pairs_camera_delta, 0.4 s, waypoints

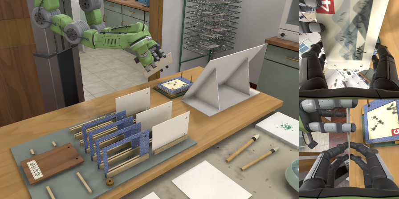R -3 -178 1363, 20 31 93, 52 77 -37, 0, tips 18 -6 146, 18 7 146, -18 6 146, -18 -7 146. L 72 -203 1422, 50 81 -31, 15 27 95, 126, tips 19 72 147, 18 -72 147, -18 -72 147, -18 72 147. Base. Camera 651, 2 -87 -49

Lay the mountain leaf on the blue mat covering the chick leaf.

R: position x=-1 y=-1 z=+1 rotation rx=-0.3 ry=-0.2 rz=-0.2 thumb thumb_x=+0 thumb_y=+17 thumb_z=-9 index index_x=+0 index_y=-23 index_z=-13 middle middle_x=+0 middle_y=-24 middle_z=-14 ring ring_x=+0 ring_y=+23 ring_z=-13 | L: position x=+0 y=+0 z=+0 grip=-15 thumb thumb_x=+0 thumb_y=-8 thumb_z=+2 index index_x=+0 index_y=+14 index_z=+2 middle middle_x=+0 middle_y=+13 middle_z=+3 ring ring_x=+0 ring_y=-13 ring_z=+3 | base forward=+1 left=+1 turn_left=+0.0
